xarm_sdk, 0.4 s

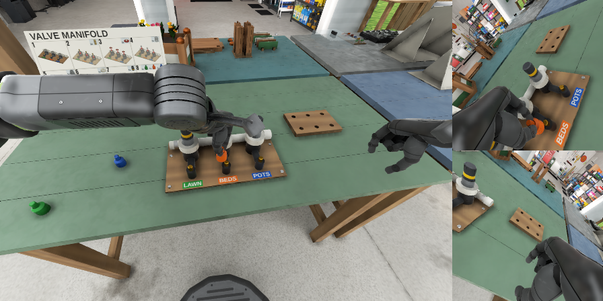R 364 -404 122, 0 0 -100, 100 0 0, 29, tips 14 16 124, 15 77 126, 7 43 74, -10 40 66, -22 39 60. L 439 -34 110, -1 0 -100, -88 48 1, 1, tips 15 -34 124, 16 -55 126, 7 -45 63, -10 -43 56, -22 -42 50. Base. Head -6 41. Camera 138 -11 442, 66 -7 -75, -10 -100 1
right.set_servo_cartesian([363.6, -404.0, 122.4, -179.8, -0.1, 89.8])
right.set_gripper_position(256)
right.move_thumb(14.3, 16.2, 123.9)
right.move_index(15.1, 76.8, 125.6)
right.move_middle(6.6, 43.3, 74.0)
right.move_ring(-9.9, 39.9, 66.3)
right.move_little(-21.6, 38.7, 59.8)
left.set_servo_cartesian([439.4, -34.0, 110.4, 179.7, 0.0, -118.4])
left.set_gripper_position(10)
left.move_thumb(15.3, -33.8, 124.0)
left.move_index(16.5, -55.2, 125.6)
left.move_middle(6.7, -44.8, 63.1)
left.move_ring(-9.9, -42.6, 55.8)
left.move_little(-21.9, -42.0, 50.4)
base.move(0.0, 0.0, 0.0)
head.move(-5.7, 41.2)

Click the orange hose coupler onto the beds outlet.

right.set_servo_cartesian([363.6, -403.8, 122.7, -179.9, -0.2, 89.7])
right.set_gripper_position(253)
right.move_thumb(14.4, 16.2, 124.0)
right.move_index(15.4, 76.6, 125.3)
right.move_middle(6.6, 43.7, 73.5)
right.move_ring(-9.9, 40.0, 66.0)
right.move_little(-21.3, 38.6, 59.8)
left.set_servo_cartesian([439.0, -47.5, 97.0, 179.7, 0.0, -119.0])
left.set_gripper_position(0)
left.move_thumb(17.1, -46.4, 120.1)
left.move_index(18.3, -43.1, 121.2)
left.move_middle(6.7, -44.3, 63.3)
left.move_ring(-10.0, -42.8, 55.7)
left.move_little(-21.5, -42.0, 50.3)
base.move(0.1, 0.0, 0.0)
